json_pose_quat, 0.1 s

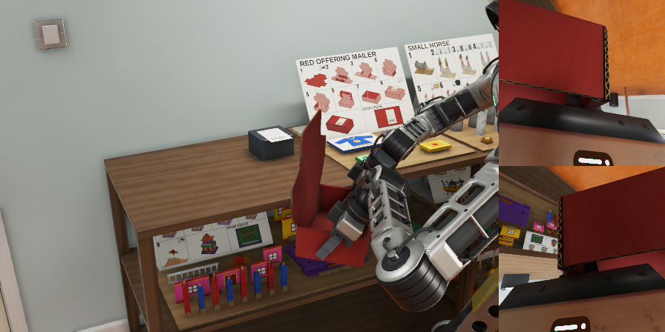R 416 -113 68, 57 0 -82, 0 100 0, 9. L 421 107 68, 57 0 -82, 0 100 0, 9. Base. Camera 207 1165 718, 31 -87 -38, -95 -32 -4
{"right": {"position": [0.416, -0.113, 0.068], "rotation": [0.302, 0.002, 0.953, 0.000], "gripper": 0.009}, "left": {"position": [0.421, 0.107, 0.068], "rotation": [0.301, 0.001, 0.954, 0.001], "gripper": 0.009}, "base": [0.000, 0.000, 0.000]}

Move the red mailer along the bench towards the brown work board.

{"right": {"position": [0.417, -0.112, 0.068], "rotation": [0.301, 0.004, 0.954, -0.002], "gripper": 0.000}, "left": {"position": [0.422, 0.108, 0.068], "rotation": [0.301, -0.001, 0.954, 0.001], "gripper": 0.000}, "base": [-0.038, 0.002, -0.075]}
